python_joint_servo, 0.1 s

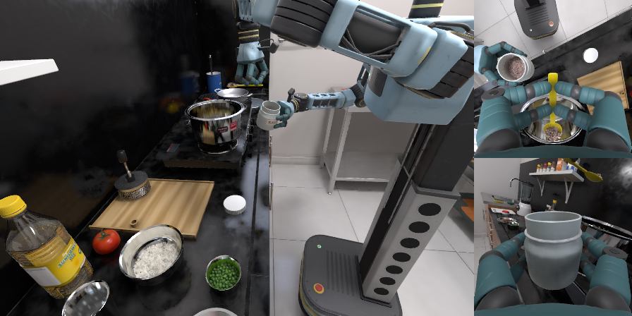R joints -8 35 -20 116 113 -31 -8, 440 -47 208, 47 88 0, 85 -45 27, 71, tips 19 -43 130, 19 45 132, -19 45 131, -19 -43 131. L joints 112 20 -98 81 -66 96 136, 475 57 345, -9 2 -100, 26 97 0, 2, tips 19 9 108, 19 -9 108, -19 -8 109, -19 8 109. Torso joints 796. Base. Camera 291 756 535, 29 -79 -54, -95 -31 -5
right.servo_j([-0.140, 0.610, -0.355, 2.033, 1.964, -0.547, -0.145])
right.gripper.move(0.071)
right.move_thumb(0.019, -0.043, 0.130)
right.move_index(0.019, 0.045, 0.132)
right.move_middle(-0.019, 0.045, 0.131)
right.move_ring(-0.019, -0.043, 0.131)
left.servo_j([1.954, 0.348, -1.710, 1.420, -1.148, 1.683, 2.371])
left.gripper.move(0.002)
left.move_thumb(0.019, 0.009, 0.108)
left.move_index(0.019, -0.009, 0.108)
left.move_middle(-0.019, -0.008, 0.109)
left.move_ring(-0.019, 0.008, 0.109)
torso.move(0.796)
base.move(0.000, 0.000, 0.000)

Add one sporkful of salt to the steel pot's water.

right.servo_j([-0.128, 0.634, -0.373, 2.034, 1.993, -0.526, 0.002])
right.gripper.move(0.057)
right.move_thumb(0.019, -0.011, 0.124)
right.move_index(0.019, -0.003, 0.118)
right.move_middle(-0.019, -0.002, 0.118)
right.move_ring(-0.019, 0.002, 0.118)
left.servo_j([1.928, 0.273, -1.732, 1.204, -1.182, 1.696, 2.299])
left.gripper.move(0.000)
left.move_thumb(0.019, 0.003, 0.103)
left.move_index(0.018, -0.001, 0.102)
left.move_middle(-0.020, -0.003, 0.105)
left.move_ring(-0.020, 0.004, 0.107)
